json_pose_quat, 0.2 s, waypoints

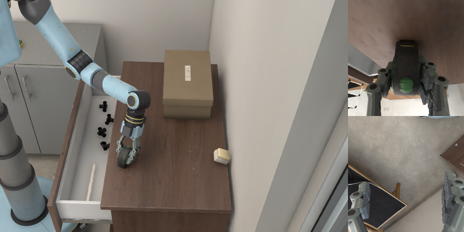R 380 -367 1099, 0 0 -100, 0 100 0, 104. L 538 246 977, 15 -45 -88, 94 34 -1, 32. Camera 1317 -320 2174, -48 51 -71, 70 72 3
{"right": {"position": [0.380, -0.367, 1.099], "rotation": [0.001, 0.000, -1.000, 0.000], "gripper": 0.104}, "left": {"position": [0.538, 0.246, 0.977], "rotation": [0.198, 0.558, 0.793, -0.143], "gripper": 0.032}}

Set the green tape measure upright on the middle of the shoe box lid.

{"right": {"position": [0.379, -0.367, 1.099]}, "left": {"position": [0.539, 0.246, 0.995], "gripper": 0.000}}
